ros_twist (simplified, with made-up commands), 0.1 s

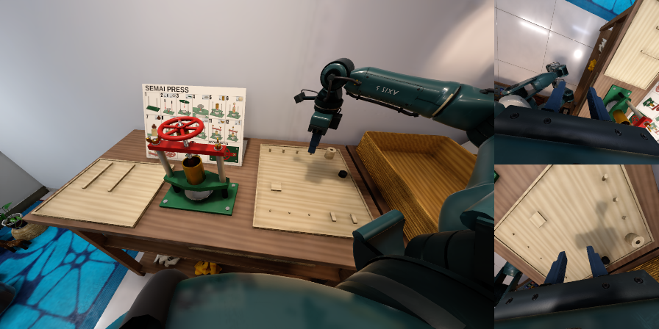R 419 -410 154, -1 0 -100, 57 -82 0, 38. L 326 271 301, 0 0 -100, 91 -41 0, 42. Base. Head -24 42. Camera 106 -34 465, 68 -30 -67, -41 -91 0

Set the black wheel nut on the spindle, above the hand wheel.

right_twist: {linear: {x: -0.089, y: -0.204, z: -0.141}, angular: {x: 0.01, y: -0.04, z: 0.39}}
right_gripper: {position: 0.041}
left_twist: {linear: {x: 0.000, y: 0.000, z: 0.000}, angular: {x: 0.00, y: 0.00, z: 0.00}}
left_gripper: {position: 0.042}
cmd_vel: {linear: {x: 0.000, y: 0.000}, angular: {z: 0.00}}
head: {pan: 0.00, tilt: 0.00}
